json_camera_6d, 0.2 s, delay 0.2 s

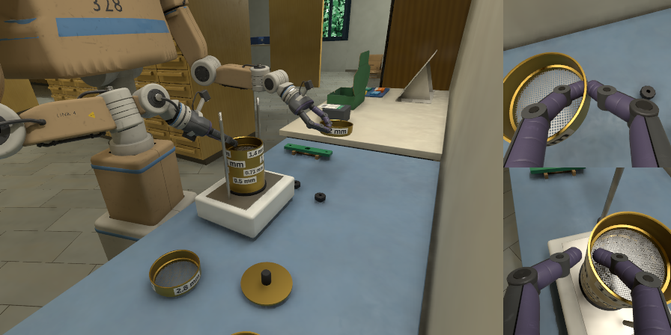R -58 -69 751, 70 32 64, 59 25 -77, 10, tips 0 -14 145, 0 13 146. L 234 -122 853, 65 71 -27, -70 43 -57, 0, tips 0 6 145, 0 -6 146. Base. Camera 461, -6 -89 -44
{"right": {"position": [-0.058, -0.069, 0.751], "rotation": [0.410, -0.912, 0.012, 0.589, 0.255, -0.767], "gripper": 0.010, "thumb": [0.000, -0.014, 0.145], "index": [0.000, 0.013, 0.146]}, "left": {"position": [0.234, -0.122, 0.853], "rotation": [0.290, -0.563, -0.774, -0.699, 0.428, -0.573], "gripper": 0.000, "thumb": [0.000, 0.006, 0.145], "index": [0.000, -0.006, 0.146]}, "base": [0.000, 0.000, 0.000]}

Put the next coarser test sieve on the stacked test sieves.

{"right": {"position": [-0.058, -0.076, 0.747], "rotation": [0.410, -0.912, 0.012, 0.589, 0.255, -0.767], "gripper": 0.015, "thumb": [0.000, -0.015, 0.145], "index": [0.000, 0.016, 0.146]}, "left": {"position": [0.218, -0.131, 0.835], "rotation": [0.261, -0.552, -0.792, -0.744, 0.408, -0.529], "gripper": 0.001, "thumb": [0.000, -0.019, 0.129], "index": [0.000, 0.032, 0.118]}, "base": [0.000, 0.000, 0.000]}
